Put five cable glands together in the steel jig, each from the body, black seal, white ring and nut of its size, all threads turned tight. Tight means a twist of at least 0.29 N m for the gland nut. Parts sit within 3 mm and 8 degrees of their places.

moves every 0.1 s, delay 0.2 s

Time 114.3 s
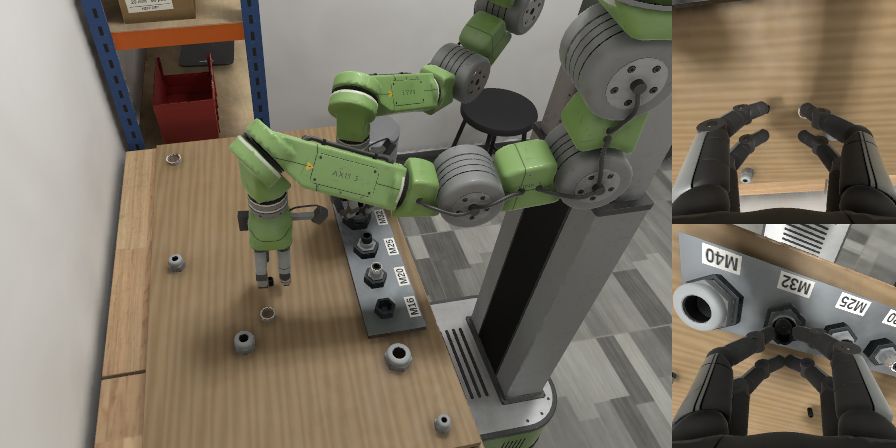C546 R512691442500600500547500412016t519484646i518516646m482507643r482494643e566646493 L479684397500600499508499400035t518525646i518474646m482475646r482526646e554639401

R501504504500519500500
R501504503500519500500
R501504503501518500500
R501503503500514500500
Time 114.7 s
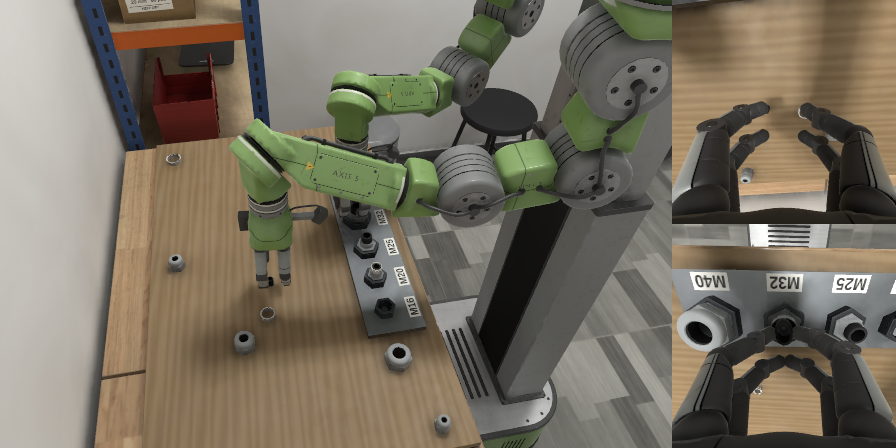C546 R511692443500600500520500402015t518485646i518515645m482507643r482494643e566648494 L479684397500600499508499400035t518525646i518474646m482475646r482526646e554639401

R501503502500510500500
hold
hold
hold
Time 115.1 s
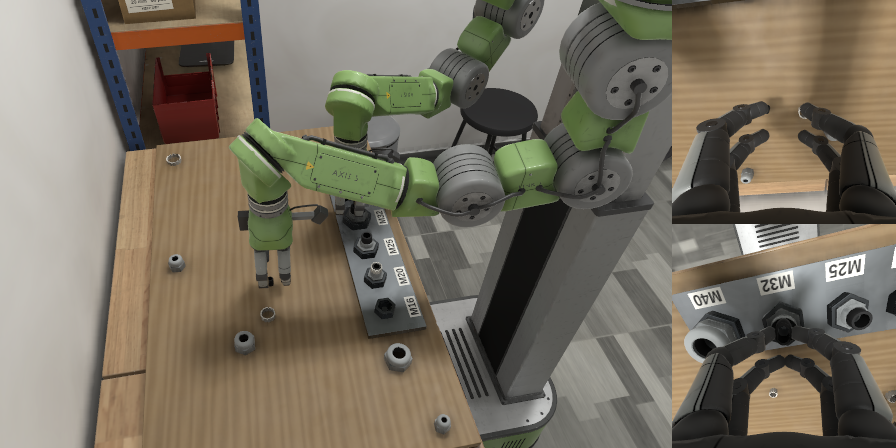C546 R511692444500600500502500400014t518485646i518515645m482507643r482494643e566649494 L479684397500600499508499400035t518525646i518474646m482475646r482526646e554639401

Rt500504499i500495499r500502500
R501502501t500501500i500499500m500499500r500501500
R501501501t500499500i500501500m500501500r500499500
Rt500498500i500502500m500502500r500498500
R501501500t500498500i500502500m500503500r500497500 L499499501
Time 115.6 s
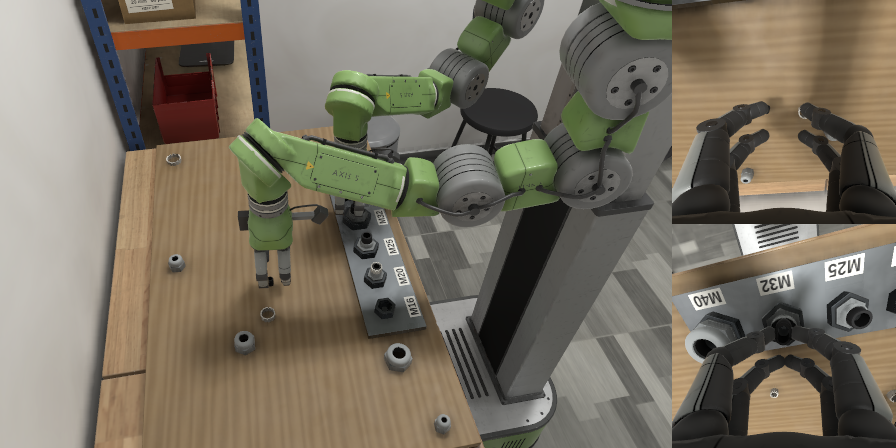C546 R511692444500600500502500400015t518484646i518515645m482507643r482494643e566649494 L479684397500600499508499400035t518525646i518474646m482475646r482526646e554639401

R501499500500500501500t500498500i500503501m500503500r500497500 L495500502500500501500
R501495500t500493500i500510502m500512502r500488502 L486500506500500503500
R501491501t500492499i500513501m500513502r500486502 L475501509500500505500
R498490502t500494500i500509501m500512502r500487502 L462502514500500508500
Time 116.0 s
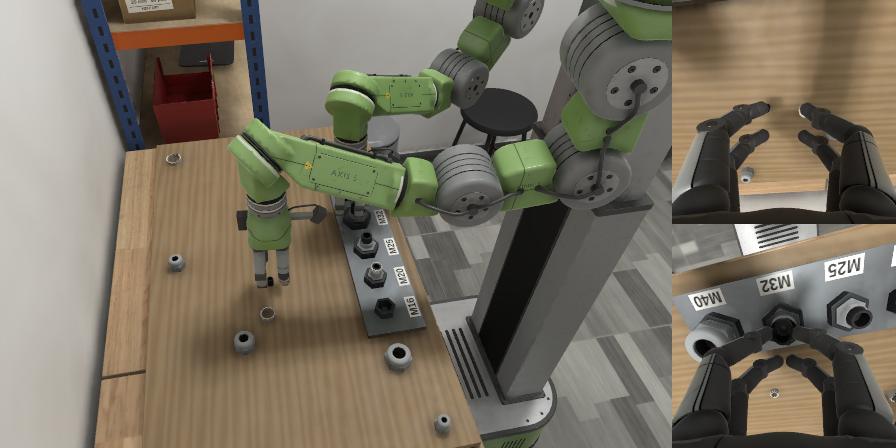C546 R511692444500600500501500400020t518481647i518517645m482510644r482491643e566649494 L478684397499600499508500400035t518525646i518474646m482475646r482526646e553639401

R494491504t500499500i500502500 L453504517499499510500
R484494509500500501500t500497500i500502500m500508501r500492501 L446504519499499512500
R472497514500499503500t500498500 L444504520499500513500
R458498521500499504500 L443504521499500513500
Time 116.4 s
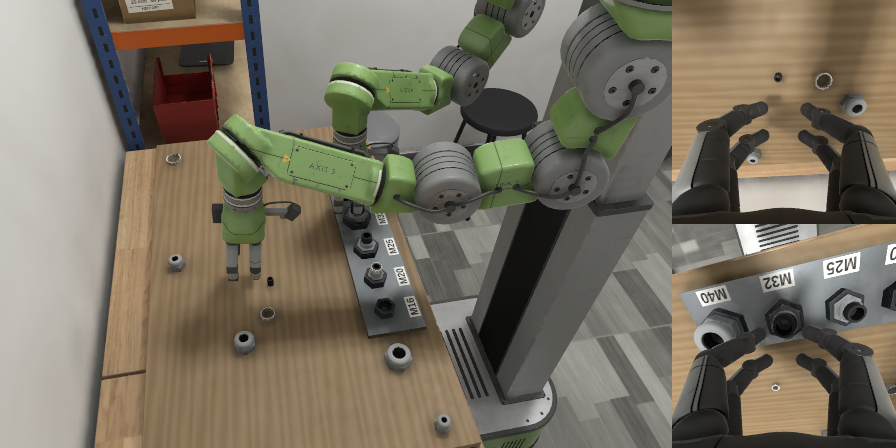C546 R510688445500600500502500400038t518473646i518528646m482523646r482477646e566647493 L463685402490600499509500400035t518525646i518474646m482475646r482526646e544639403

R450499525500498504500 L445504520499500513500
R445499528500498505500 L452503517499499512500
R443499529500498506500 L461504514500499510500
R443498529500498506500e469494497 L474507510500500507500
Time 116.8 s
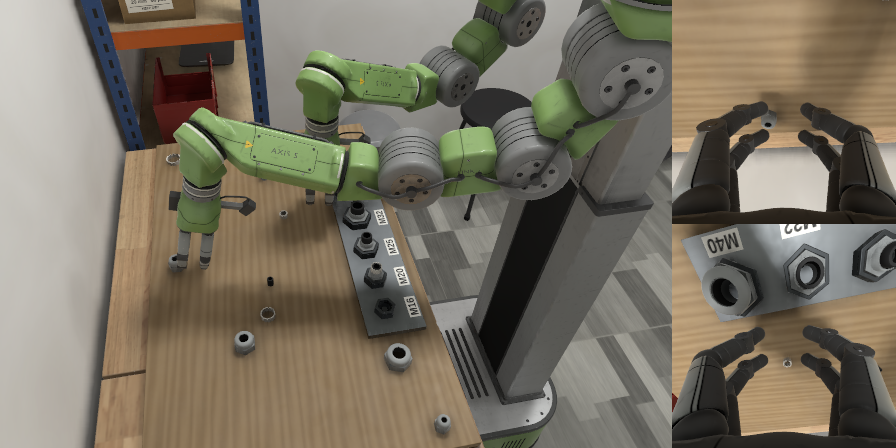C546 R494687452496600500503500400041t518472646i518529646m482528646r482472646e559647491 L439687410475597497509500400035t518525646i518474646m482475646r482526646e531635407

R443498528500498506500 L486509505500500505500
R443498528500499506500 L496509502
R443498528500498506500 L500506500
R443498528500498506500
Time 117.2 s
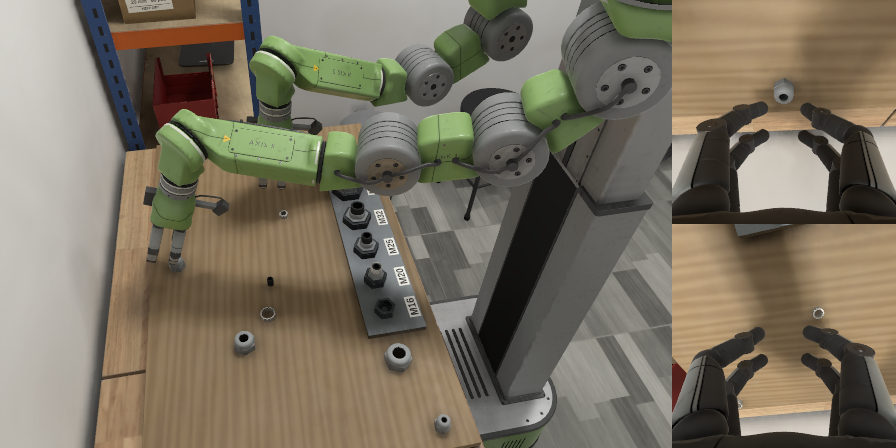C546 R469687464489599499506500400042t518472646i518529646m482529646r482472646e546645490 L426690414466594496510500400035t518525646i518474646m482475646r482526646e525631409

R443498528500498507500
R443498528500498507500
R443498528500498506500
R443498528500499506500
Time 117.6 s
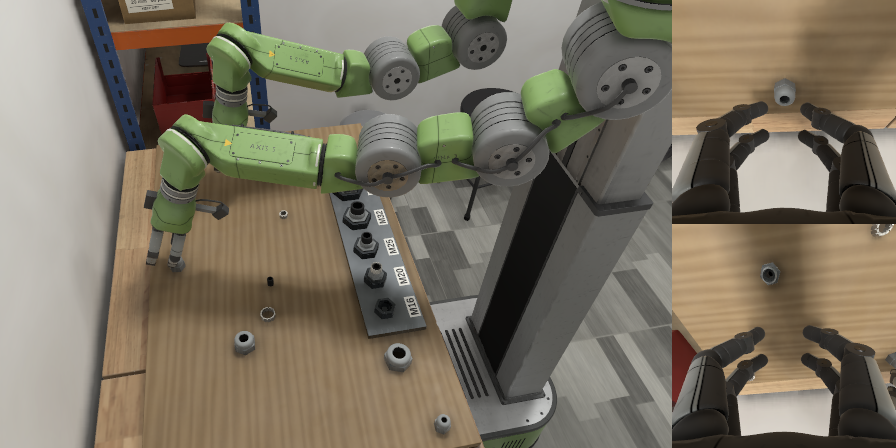C546 R445687475482598499508500400042t518472646i518529646m482529646r482472646e530642491 L425692414464593497510500401035t518525646i518474646m482475646r482526646e525631409

R445498527499499506500
R453500523499498506500
R461502519500498505500
R475509512500499504500
